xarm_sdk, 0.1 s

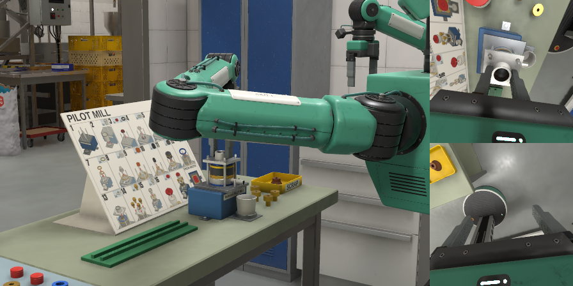R 417 -284 304, -1 -1 -100, 0 -100 1, 110. L 481 263 154, 0 -1 -100, -98 -17 0, 33. Camera -549 1366 440, 68 -71 -17, -72 -69 0
right.set_servo_cartesian([417.2, -283.7, 304.0, 179.7, 0.4, 0.0])
right.set_gripper_position(850)
left.set_servo_cartesian([480.7, 263.2, 154.0, 179.9, -0.3, -80.0])
left.set_gripper_position(256)

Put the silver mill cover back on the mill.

right.set_servo_cartesian([417.3, -284.0, 303.9, 179.7, 0.4, 0.0])
left.set_servo_cartesian([480.3, 263.1, 146.3, 179.9, -0.1, -80.1])
left.set_gripper_position(0)
